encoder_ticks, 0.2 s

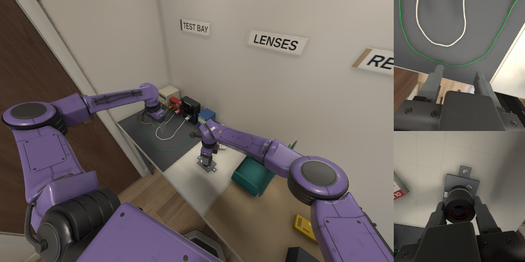R joints 93 -13 69 61 78 87 -49, 475 144 63, 0 0 -100, -100 -9 0, 51. L joints 135 70 36 96 -49 -93 34, 490 440 150, 0 0 -100, -20 -98 0, 59. Torso joints 795. Base. Camera 122 35 659, 62 30 -73, 43 -90 0
3107,1895,2835,2738,2940,3036,1489,51,3585,2847,2453,3142,1487,992,2433,59,795,0,0,2048

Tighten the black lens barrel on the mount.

3095,1899,2851,2737,2916,3048,1912,38,3584,2847,2453,3141,1487,992,2432,59,795,0,0,2048
